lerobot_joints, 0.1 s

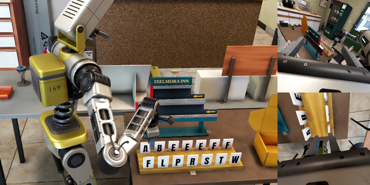R joints -32 60 21 143 -118 94 55, 255 -317 941, 12 6 -99, -32 -94 -9, 28. L joints -2 32 53 137 -53 88 -22, 270 242 1222, 38 -92 -7, -92 -39 8, 110. Torso joints 476. Base. Camera -347 -1195 1804, 45 74 -50, 87 -50 4
{"right_j1.pos": -31.7, "right_j2.pos": 59.9, "right_j3.pos": 20.9, "right_j4.pos": 143.0, "right_j5.pos": -118.2, "right_j6.pos": 94.2, "right_j7.pos": 55.5, "right_grip.pos": 25, "left_j1.pos": -2.1, "left_j2.pos": 32.3, "left_j3.pos": 53.1, "left_j4.pos": 136.8, "left_j5.pos": -52.6, "left_j6.pos": 87.7, "left_j7.pos": -21.5, "left_grip.pos": 100, "t1.pos": 475.9, "forward.pos": 0.0, "left.pos": 0.0, "turn_left.pos": 0.0}

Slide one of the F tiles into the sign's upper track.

{"right_j1.pos": -34.0, "right_j2.pos": 58.5, "right_j3.pos": 14.8, "right_j4.pos": 142.6, "right_j5.pos": -130.6, "right_j6.pos": 91.0, "right_j7.pos": 58.8, "right_grip.pos": 25, "left_j1.pos": -2.1, "left_j2.pos": 32.3, "left_j3.pos": 53.0, "left_j4.pos": 136.7, "left_j5.pos": -52.6, "left_j6.pos": 87.7, "left_j7.pos": -21.5, "left_grip.pos": 100, "t1.pos": 475.9, "forward.pos": 0.0, "left.pos": 0.0, "turn_left.pos": 0.0}
